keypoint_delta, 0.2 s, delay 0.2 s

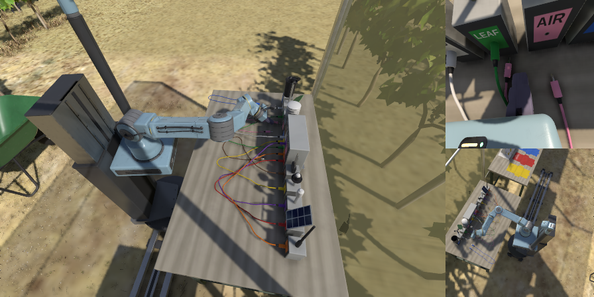R 227 782 817, 77 63 -9, -12 0 -99, 0. Camera 812, -5 77 63, 100 6 0

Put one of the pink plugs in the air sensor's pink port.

R507505514502500520497500478
